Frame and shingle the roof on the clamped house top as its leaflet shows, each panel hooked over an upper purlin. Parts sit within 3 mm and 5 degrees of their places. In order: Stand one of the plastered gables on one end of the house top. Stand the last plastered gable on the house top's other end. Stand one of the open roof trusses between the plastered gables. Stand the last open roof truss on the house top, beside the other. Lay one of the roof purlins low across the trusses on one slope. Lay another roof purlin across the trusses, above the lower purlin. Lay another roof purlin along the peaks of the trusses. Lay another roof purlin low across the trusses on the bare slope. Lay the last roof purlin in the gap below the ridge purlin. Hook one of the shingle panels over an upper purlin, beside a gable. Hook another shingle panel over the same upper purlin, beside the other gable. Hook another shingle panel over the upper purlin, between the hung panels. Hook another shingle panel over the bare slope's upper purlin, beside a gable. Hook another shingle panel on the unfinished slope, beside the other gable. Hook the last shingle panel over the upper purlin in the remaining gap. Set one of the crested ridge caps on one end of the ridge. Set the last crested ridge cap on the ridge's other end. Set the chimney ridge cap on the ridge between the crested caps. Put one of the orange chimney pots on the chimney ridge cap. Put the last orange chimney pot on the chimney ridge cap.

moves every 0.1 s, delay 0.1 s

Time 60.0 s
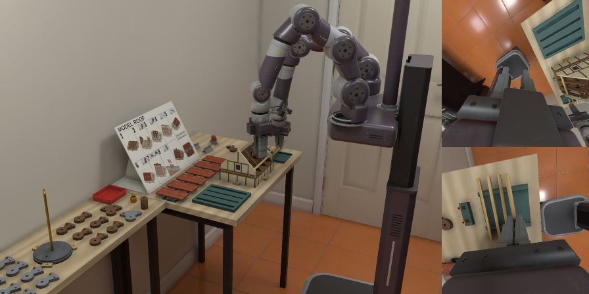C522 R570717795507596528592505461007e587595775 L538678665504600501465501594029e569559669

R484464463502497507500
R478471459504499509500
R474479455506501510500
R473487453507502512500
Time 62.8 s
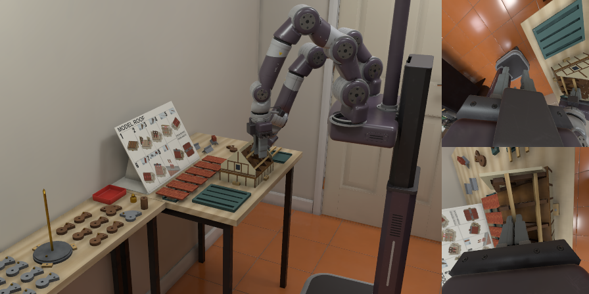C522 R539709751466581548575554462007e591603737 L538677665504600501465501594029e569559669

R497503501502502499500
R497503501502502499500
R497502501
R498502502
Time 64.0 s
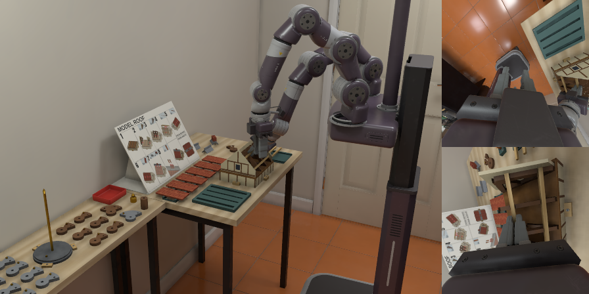C522 R536712752457570557566567466007e591611734 L538678665504600501465501594029e569559669

hold
R501500501500500500500
hold
hold
R501500501500500500511
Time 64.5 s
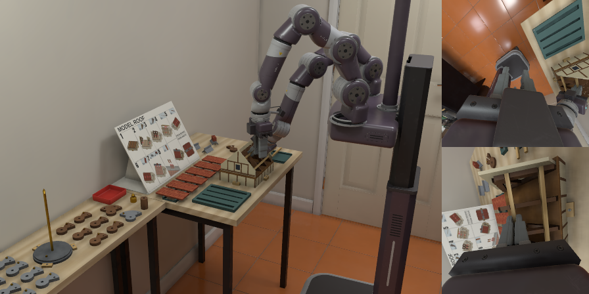C522 R536712752456570557565568467007e591611734 L538678665504600501465501594029e569559669

hold
hold
hold
R503498500
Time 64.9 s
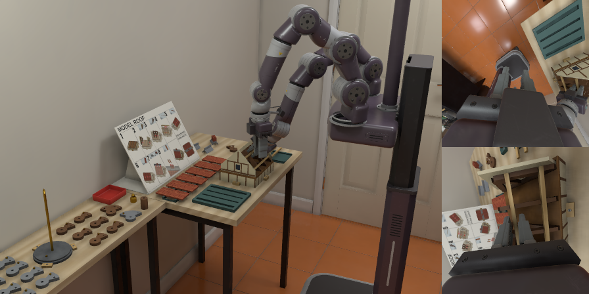C522 R535712752456569557565568467018e591611734 L538678665504600501465501594029e569559669

R504496499
R509492500499501498500
R515485501497501495500
R520481506495501492500
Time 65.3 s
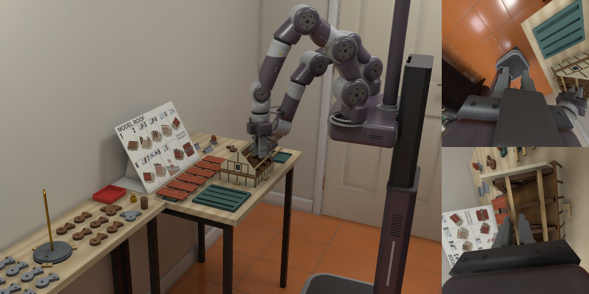C522 R539709752459572556567566465018e593607734 L538678665504600501465501594029e569559669

R522482513492502488500
R522486520490502485500
R521489523489502484500
R521492526489502484500
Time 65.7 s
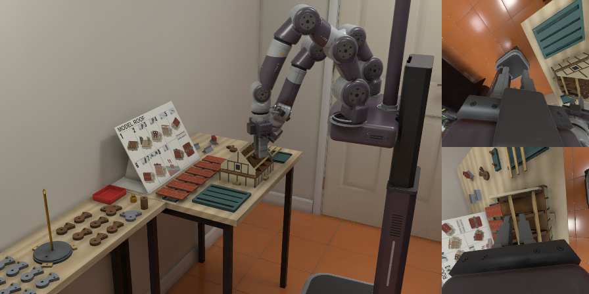C522 R547703759475585547577547457018e593593743 L538678665504600501465501594029e569559669

R521494527488502485500
R521497529487501486500
R520500531486500487500
R518503532487500489500
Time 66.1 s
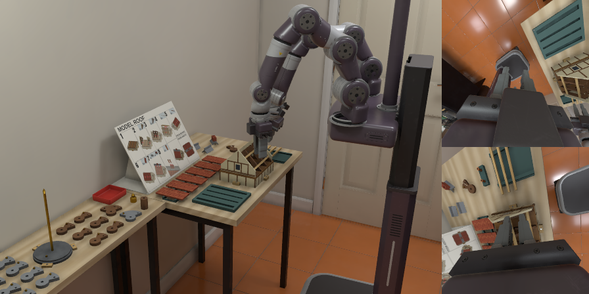C522 R555702770494595530584521450018e590585756 L538678665504600501465501594029e569559669

R515505531487500491500
R512508529487499493500
R511511528488498495500
R509514526488498497500
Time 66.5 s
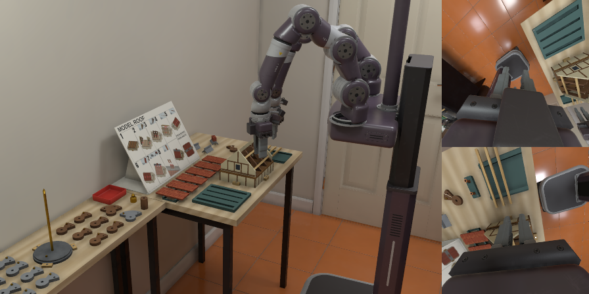C522 R560705783504599512585503448018e586585772 L538678665504600501465501594029e569559669

R508515525488498499500
R507516525488498502500
R506518524488498504500
R507520523489498505500
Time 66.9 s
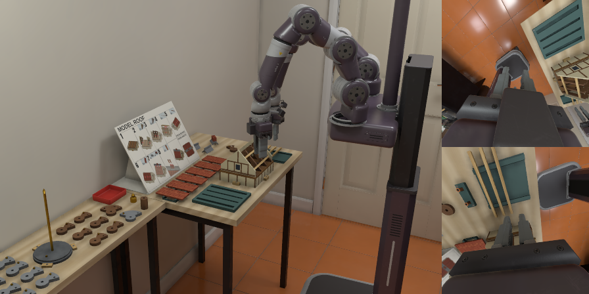C522 R563713793503600494587494451018e586591788 L538677665504600501465501594029e569559669

R507521523490498507500
R507523523490498508500
R507526522490498510500
R506526519492498510500
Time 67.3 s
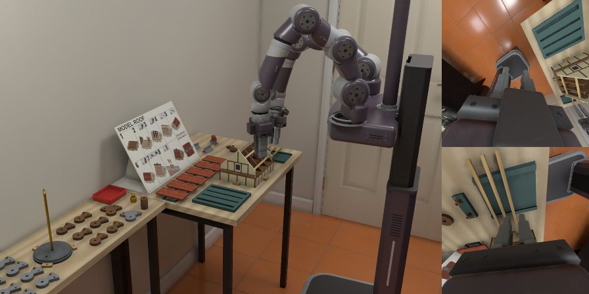C522 R565723802493597479588496453018e591602802 L538677665504600501465501594029e569559669

R505521514494499508500
R504514507497499505500
R502505502499500503500
R501500500
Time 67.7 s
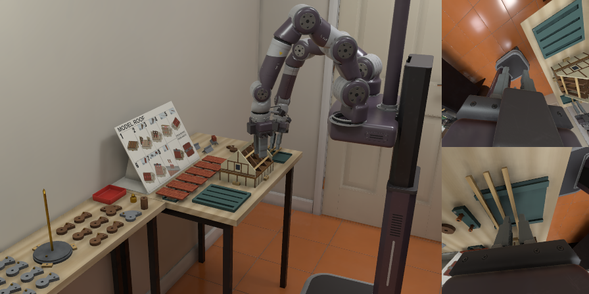C522 R567730806486595472589500454018e595610807 L538677665504600501465501594029e569559669

hold
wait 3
R501499499
R501499498
hold
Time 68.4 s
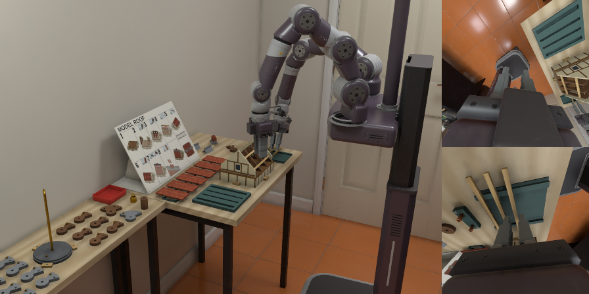C522 R566729806486595473589500454018e595610807 L538677665504600501465501594029e569559669

hold
hold
R501507499
R501513499
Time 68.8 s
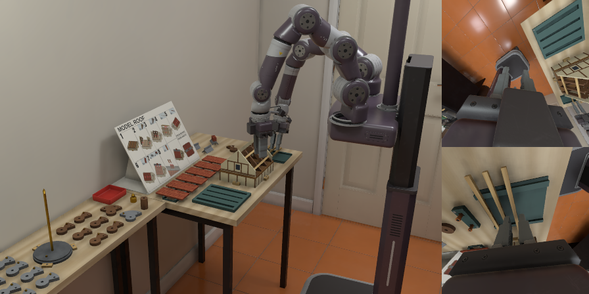C522 R566730806486595473589500454018e595611807 L538677665504600501465501594029e569559669

R501514499
R501510500
R501507500
R501505500
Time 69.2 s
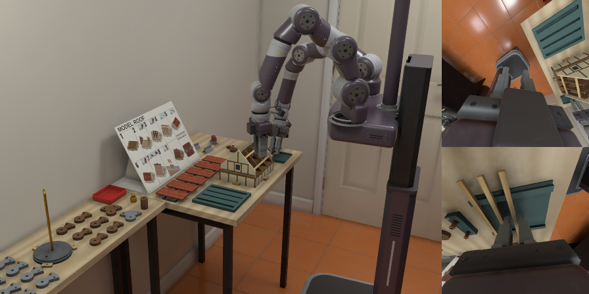C522 R566735806486595472589500454018e595615807 L538677665504600501465501594029e569559669

R501503500
R501501499
hold
hold
R501499500500499500482
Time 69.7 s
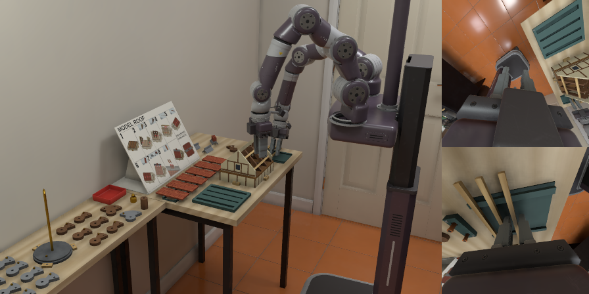C522 R566736806486595473589500454018e595616807 L538677665504600501465501594029e569559669

hold
R501499500500500500500
hold
hold
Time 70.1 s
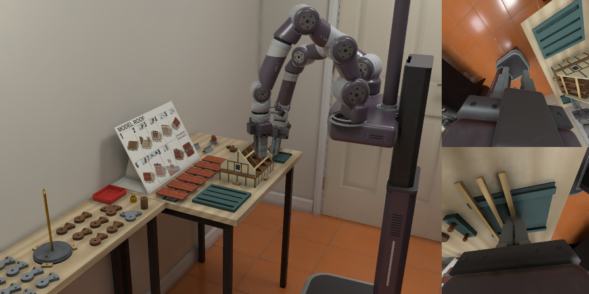C522 R566736806486595473589500455007e595616807 L538677665504600501465501594029e569559669

R501497500
R499492500
R494480499499502501500
R486469499498503503500
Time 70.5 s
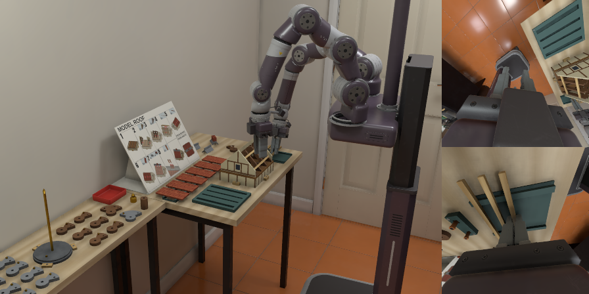C522 R565733806485595473589501454007e595613807 L538677665504600501465501594029e569559669

R477459499497505504500
R470455498497506505500
R466454495496506505500
R464455492496506505500
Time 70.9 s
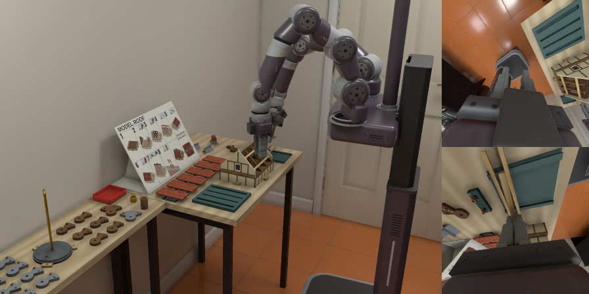C522 R553715805477593471585504447007e595601804 L538677665504600501465501594029e569559669

R466457485497505504500
R468460477498503503500
R472467467
R477474458499499499500
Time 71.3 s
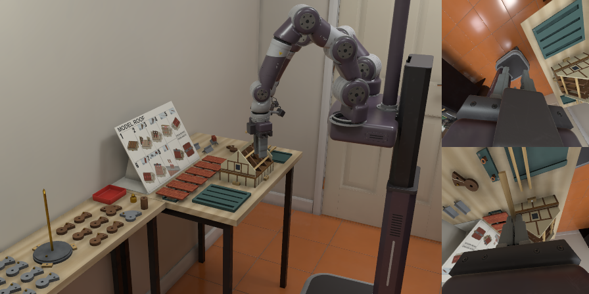C522 R540699796472591470581506442007e592590795 L538677665504600501465501594029e569559669

R483481451500497497500
R487487448502496497500
R491492446502495496500
R493495445502494496500
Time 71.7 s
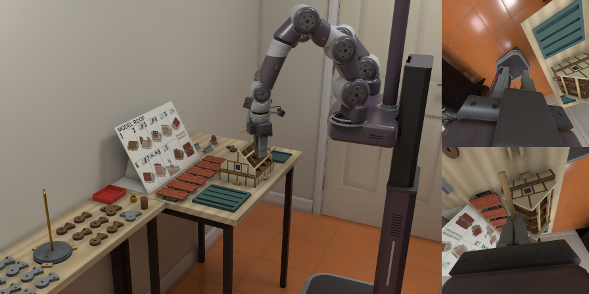C522 R534694774478593471584504446007e588585781 L538678665504600501465501594029e569559669

R494499448502494496500
R496503452502494496500
R497506463501495497500
R498507476501497499500
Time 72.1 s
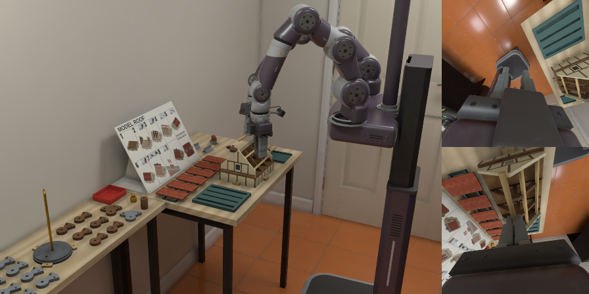C522 R531695755485595473589500454007e584586768 L538678665504600501465501594029e569559669

R500504489
hold
hold
R502500501
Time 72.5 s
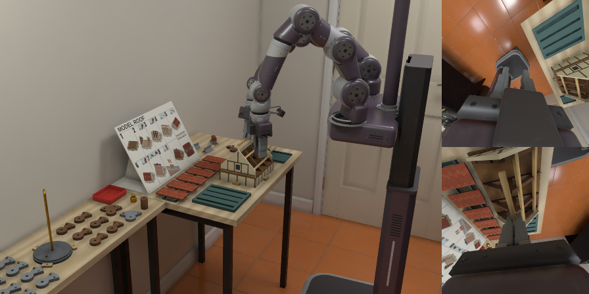C522 R531696752486595473589500454007e583587766 L538678665504600501465501594029e569559669

R501500500499500499500
R501502501497500497500
R502503502495499495500
R502504502494499493500
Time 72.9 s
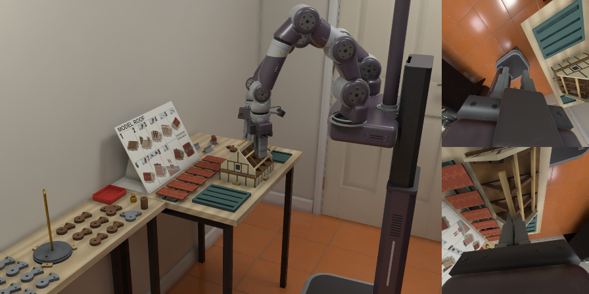C522 R531697752490595469589495455007e582589768 L538678665504600501465501594029e569559669

R502504502494500493500
R503504502493500493500
R503503502493500493500
R503504501495500494500
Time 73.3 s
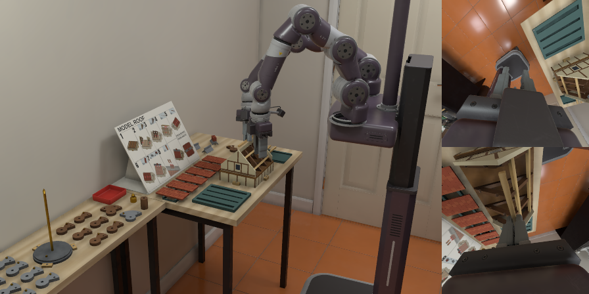C522 R532699753500592461588481456007e579595771 L538678665504600501465501594029e569559669

R502505501
R502505501499500500500
R502503502
R503501504
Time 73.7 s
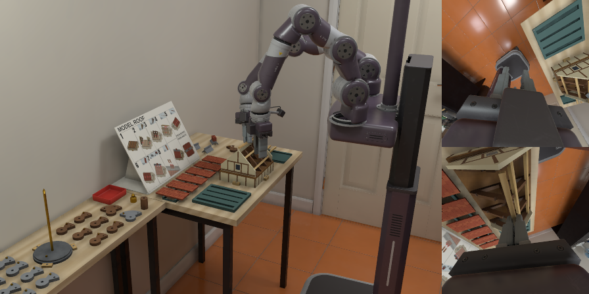C522 R532701753502591459588478457007e578598772 L538678665504600501465501594029e569559669

R503502504501500499500
R502504502503500499500
R501505500503500499500
R501505500502500499500
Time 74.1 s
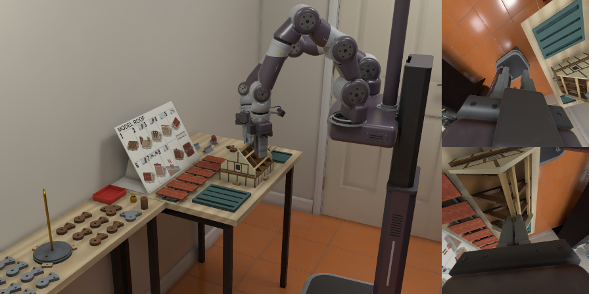C522 R532703754504592461587478456007e578599772 L538678665504600501465501594029e569559669

R501505500
R501505500501500500500
R502505500501500500500
R502505500502500499500
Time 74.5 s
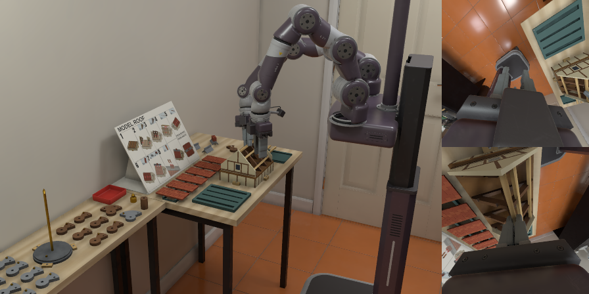C522 R532705754504593462587478456007e577601771 L538678665504600501465501594029e569559669

R501505500
R500504499
R500503500
R499502502
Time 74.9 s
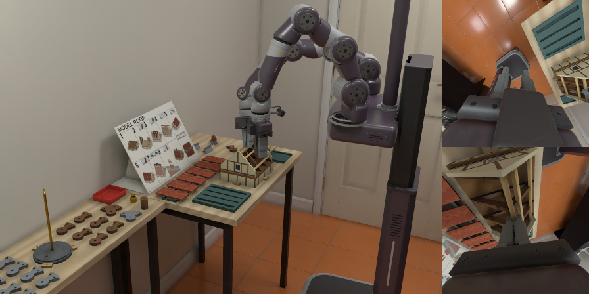C522 R532707753505593463587478456007e577603771 L538677665504600501465501594029e569559669

R498503502502500503500
R499503501504500507500
R501503500505500509500
R501501501505500509500
